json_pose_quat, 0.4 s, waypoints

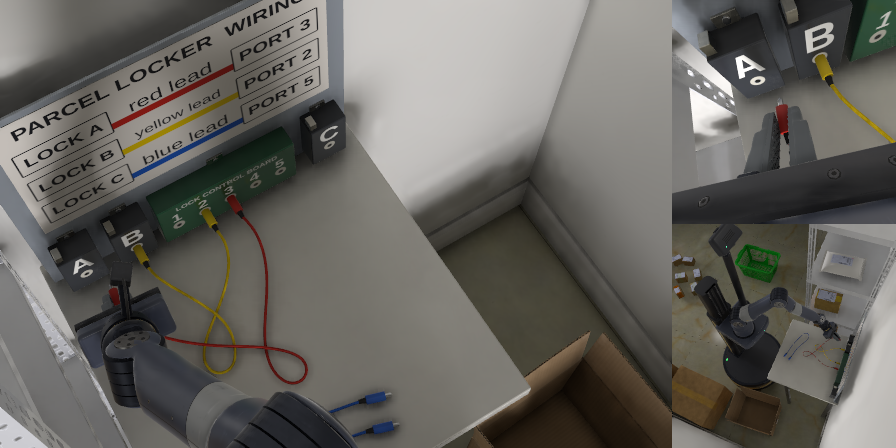R 656 297 927, 69 10 -71, 15 -99 1, 11. Camera 114 162 2192, 40 -12 -91, -31 -95 -1
{"arm": {"position": [0.656, 0.297, 0.927], "rotation": [0.026, -0.923, -0.071, -0.378], "gripper": 0.011}}

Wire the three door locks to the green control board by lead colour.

{"arm": {"position": [0.677, 0.319, 0.911], "rotation": [0.038, -0.921, -0.099, -0.376], "gripper": 0.000}}
